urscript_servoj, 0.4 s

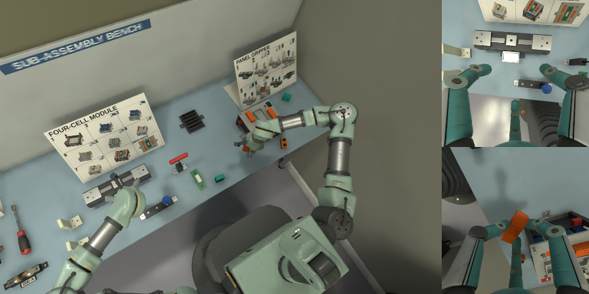R joints 105 47 -125 115 -116 74 -89, 460 -256 124, 8 -1 -100, 71 -70 7, 31, tips 0 -19 148, 21 15 148, -21 15 148. L joints 109 61 -109 124 -134 92 -18, 493 315 236, 39 8 -92, 54 -83 15, 92, tips 0 54 147, 46 -27 147, -46 -27 147. Torso joints 453. Base. Camera 180 207 1218, 29 -29 -91, -52 -85 10
servoj([1.8358, 0.8233, -2.1809, 2.0078, -2.0314, 1.2896, -1.5480]) # right
rq_move(200) # right
set_thumb([0.000, -0.019, 0.148]) # right
set_index([0.021, 0.015, 0.148]) # right
set_middle([-0.021, 0.015, 0.148]) # right
servoj([1.8996, 1.0599, -1.9015, 2.1571, -2.3443, 1.6025, -0.3073]) # left
rq_move(90) # left
set_thumb([0.000, 0.054, 0.147]) # left
set_index([0.046, -0.027, 0.147]) # left
set_middle([-0.046, -0.027, 0.147]) # left
set_torso([0.453])
set_base([0.000, 0.000, 0.0000])

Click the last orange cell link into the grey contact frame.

servoj([1.9185, 0.9055, -2.1301, 1.7187, -1.8674, 1.4695, -1.4243]) # right
rq_move(227) # right
set_thumb([0.000, 0.008, 0.133]) # right
set_index([0.011, -0.006, 0.141]) # right
set_middle([-0.012, -0.004, 0.141]) # right
servoj([1.8978, 1.0578, -1.9016, 2.1521, -2.3431, 1.6007, -0.3090]) # left
rq_move(89) # left
set_thumb([0.000, 0.055, 0.147]) # left
set_index([0.047, -0.028, 0.147]) # left
set_middle([-0.047, -0.028, 0.147]) # left
set_base([0.000, 0.000, -0.0005])
